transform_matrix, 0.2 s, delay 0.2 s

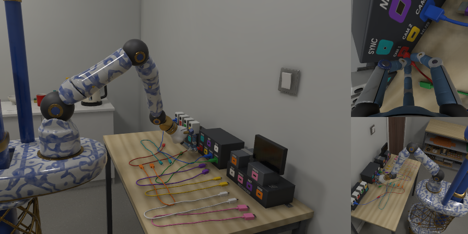R 652 73 42, 75 -2 -66, -66 0 -75, 5, tips 0 -4 143, 15 2 146, -13 2 146. Base. Camera 59 -1050 547, 38 88 -27, 92 -39 4
matrix: -0.011 -0.662 0.749 0.652 -1.000 -0.001 -0.015 0.073 0.011 -0.749 -0.662 0.042; gripper: 0.005; thumb: 0.000 -0.004 0.143; index: 0.015 0.002 0.146; middle: -0.013 0.002 0.146
base: 0.000 0.000 0.000

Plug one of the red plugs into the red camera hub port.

matrix: -0.011 -0.662 0.750 0.662 -1.000 0.000 -0.015 0.072 0.010 -0.750 -0.662 0.042; gripper: 0.000; thumb: 0.000 0.001 0.140; index: -0.005 -0.003 0.136; middle: 0.005 -0.004 0.136
